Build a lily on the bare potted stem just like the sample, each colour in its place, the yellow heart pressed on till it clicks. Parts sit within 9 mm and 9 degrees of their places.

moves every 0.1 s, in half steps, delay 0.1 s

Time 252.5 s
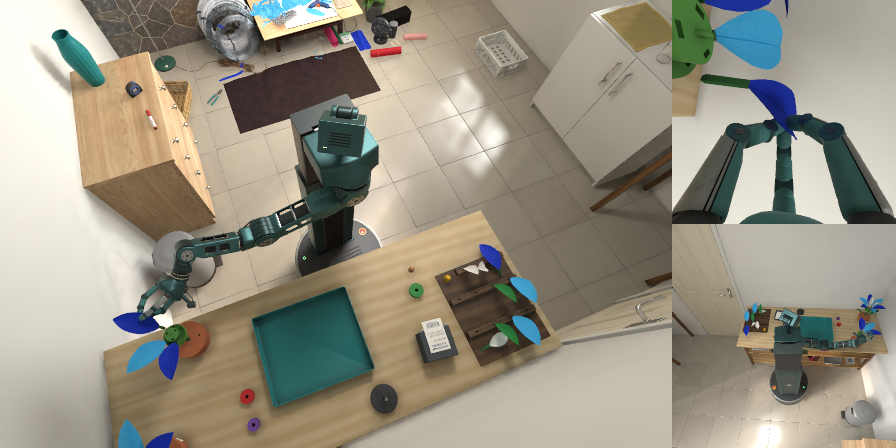C566 R341797293435498424473407525001t500493651i510506653m493504652e434795366

R500518488i486495492m508493495
R500510498t499508496i486495493m508493495
Rt499508496i486495493m508493495
Rt499508496i486495493m508493495
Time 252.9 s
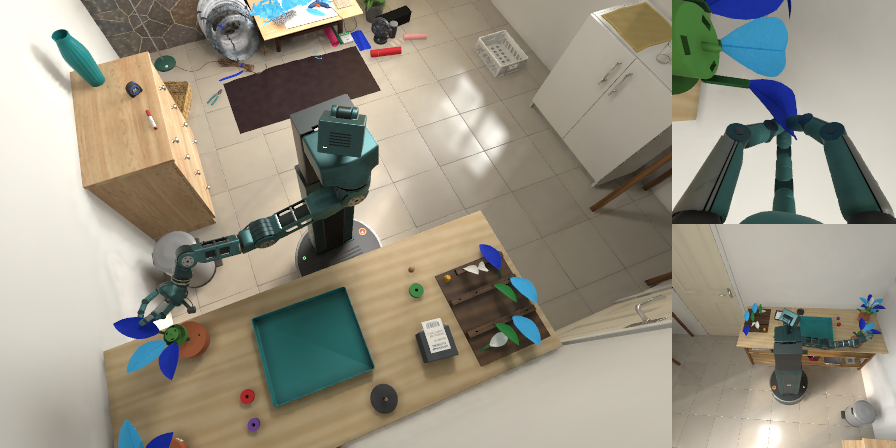C566 R341799291435498424473407526001t500493651i511506653m493504652e434795365

R502500500t499508495i486495492m508493495
Rt499506496i488494493m511494493
Rt499506496i488494493
Rt499507496i487494493
R504502499498502502500t499507496i487494493m510494494
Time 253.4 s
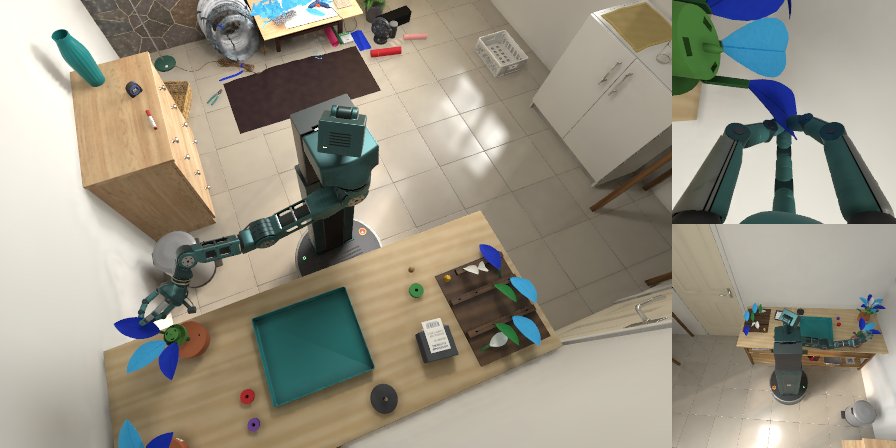C566 R341799291435498424473407526001t500493651i510506653m493504652e434795365

R504504499t499507496i487494493
R502506500t499507496i487494493
R500506500t499507496i487494493
R500510498t499507496i487494493
